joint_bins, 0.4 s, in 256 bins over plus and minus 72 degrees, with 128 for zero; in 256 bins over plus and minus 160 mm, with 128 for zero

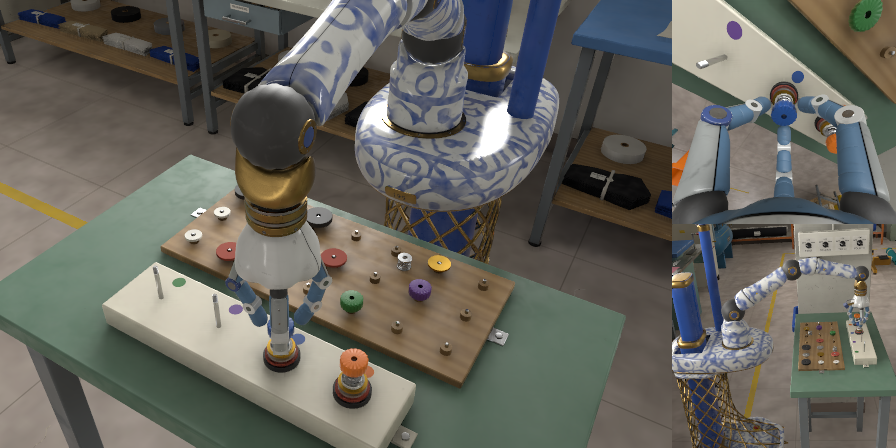R joints -15 54 -15 50 12 76 -91, 670 88 975, 0 -1 -100, -8 100 -1, 37, tips 0 -26 147, 23 13 146, -23 13 147. Torso joints 541. Base. Camera 1065 374 1498, -69 -38 -62, -50 87 2

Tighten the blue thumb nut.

133 128 140 127 118 128 49 56 128 131 128 126 126 129 131 126 128 128 128 128 128
